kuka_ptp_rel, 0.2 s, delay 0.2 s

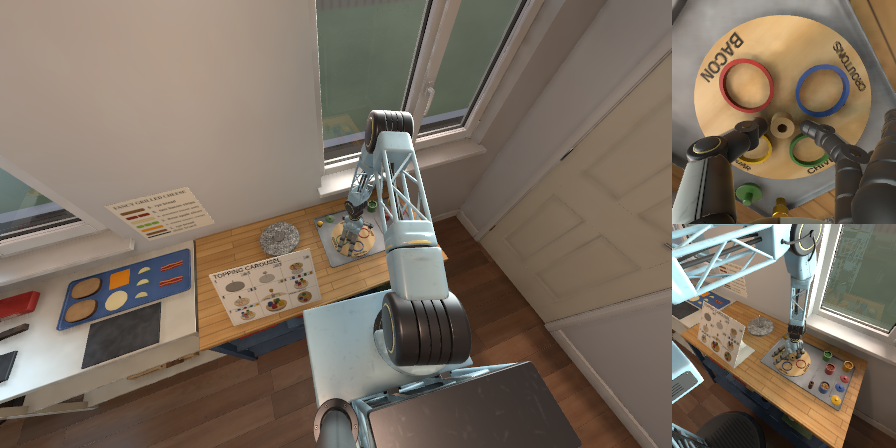R joints 12 74 6 97 -38 10 -115, 658 -70 38, 0 -1 -100, -79 61 0, 42, tips 0 -33 176, 30 125 157, 0 32 178, -30 124 157. Torso joints 830. Base. Camera 10 186 1169, 54 -13 -83, -24 -97 0

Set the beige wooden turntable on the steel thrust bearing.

GRIP(31.2)
SET_thumb({thumb_x 0.0, thumb_y 1.5, thumb_z 0.0})
SET_middle({middle_x 0.0, middle_y -1.5, middle_z 0.0})
